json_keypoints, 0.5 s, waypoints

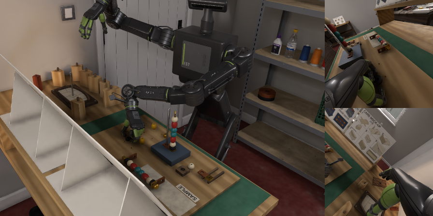R 417 -365 402, 0 0 -100, 100 0 0, 96, tips 15 -12 123, 21 106 124, 4 106 125, -13 107 122, -28 104 102. L 547 -50 9, 34 -8 -94, -25 -97 -1, 25, tips 16 -19 106, 16 -74 108, 7 -44 74, -10 -40 66, -21 -39 60. Base. Camera 1345 712 817, -70 -51 -50, -61 79 5
{"right": {"points": [417.5, -365.2, 521.6, 359.3, -365.1, 401.8, 475.3, -365.2, 401.5], "thumb": [15.0, -12.0, 123.1], "index": [21.1, 105.6, 124.2], "middle": [3.9, 106.3, 125.3], "ring": [-12.5, 106.7, 121.6], "little": [-28.1, 104.4, 102.2]}, "left": {"points": [505.7, -39.9, 121.2, 541.0, -71.1, 8.7, 552.3, -28.0, 9.1], "thumb": [16.4, -19.4, 106.3], "index": [16.3, -74.3, 107.7], "middle": [6.6, -43.7, 74.4], "ring": [-9.7, -40.3, 65.7], "little": [-21.3, -39.0, 59.6]}, "base": [0.0, 0.0, 0.000]}

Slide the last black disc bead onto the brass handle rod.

{"right": {"points": [417.7, -365.4, 521.5, 359.4, -365.3, 401.7, 475.4, -365.4, 401.4]}, "left": {"points": [505.6, -40.1, 121.1, 542.3, -65.9, 8.5, 550.7, -33.7, 8.8], "thumb": [17.1, -25.9, 106.3], "index": [17.5, -63.8, 107.7], "middle": [6.6, -43.7, 74.5], "ring": [-9.7, -40.5, 65.7], "little": [-21.0, -39.1, 59.4]}, "base": [0.2, 0.1, 0.000]}
